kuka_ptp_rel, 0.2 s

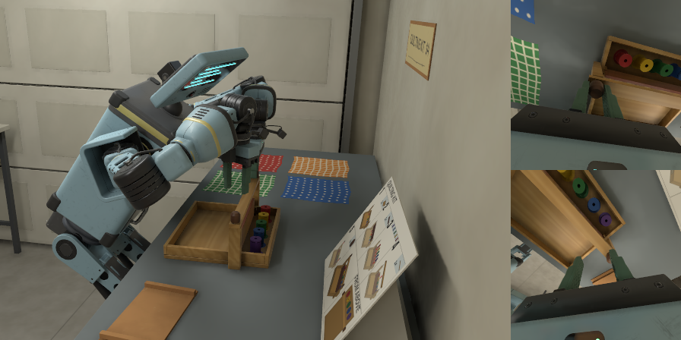R joints 142 64 -76 116 112 -113 -3, 415 -322 216, -1 0 -100, 87 -50 0, 49. L joints 148 11 -95 101 -67 86 87, 426 -19 152, 0 0 -100, -1 -100 0, 25. Torso joints 299. Base. Camera 601 -1490 662, -11 94 -32, 99 13 3

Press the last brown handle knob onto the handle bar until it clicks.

L: PTP_REL {A1 0.12, A2 -0.15, A3 0.16, A4 -0.29, A5 0.17, A6 0.20, A7 -0.07}
L: GRIP(0.0)
